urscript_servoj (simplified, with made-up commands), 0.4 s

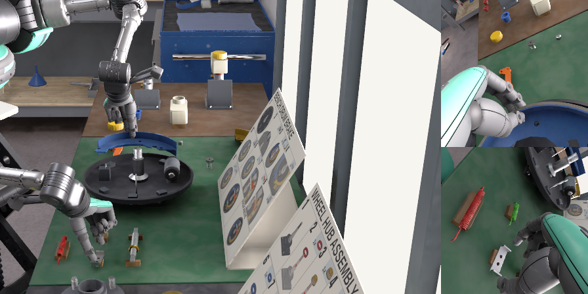R joints 61 37 -55 60 99 -79 -106, 572 -212 42, 25 8 -96, -36 93 -2, 34, tips 15 13 124, 15 81 125, 6 44 74, -10 40 66, -22 39 60. L joints 109 33 -117 106 100 -104 -159, 405 188 129, 15 7 -99, 64 -77 5, 0, tips 15 -40 124, 24 -53 125, 6 -54 125, -10 -43 56, -22 -42 51. Torso joints 272. Base. Camera 1338 -1214 800, -40 83 -39, 90 44 2
right: servoj([1.0695, 0.6514, -0.9559, 1.0461, 1.7294, -1.3808, -1.8508])
right: rq_move(164)
right: set_thumb([0.015, 0.013, 0.124])
right: set_index([0.015, 0.081, 0.125])
right: set_middle([0.006, 0.044, 0.074])
right: set_ring([-0.010, 0.040, 0.066])
right: set_little([-0.022, 0.039, 0.060])
left: servoj([1.9058, 0.5832, -2.0397, 1.8499, 1.7400, -1.8116, -2.7680])
left: rq_move(255)
left: set_thumb([0.015, -0.040, 0.124])
left: set_index([0.024, -0.053, 0.125])
left: set_middle([0.006, -0.054, 0.125])
left: set_ring([-0.010, -0.043, 0.056])
left: set_little([-0.022, -0.042, 0.051])
set_torso([0.272])
set_base([0.000, 0.000, 0.0000])

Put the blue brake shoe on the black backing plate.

right: servoj([1.0690, 0.6519, -0.9559, 1.0472, 1.7294, -1.3805, -1.8504])
right: rq_move(162)
right: set_thumb([0.015, 0.012, 0.124])
right: set_ring([-0.010, 0.040, 0.067])
right: set_little([-0.021, 0.039, 0.060])
left: servoj([1.8980, 0.5742, -2.0448, 1.8582, 1.7271, -1.8024, -2.6976])
left: set_thumb([0.025, -0.087, 0.093])
left: set_index([0.017, -0.029, 0.112])
left: set_middle([0.004, -0.032, 0.111])
left: set_ring([-0.011, -0.042, 0.056])
left: set_little([-0.022, -0.041, 0.051])
set_base([0.000, 0.000, -0.0002])
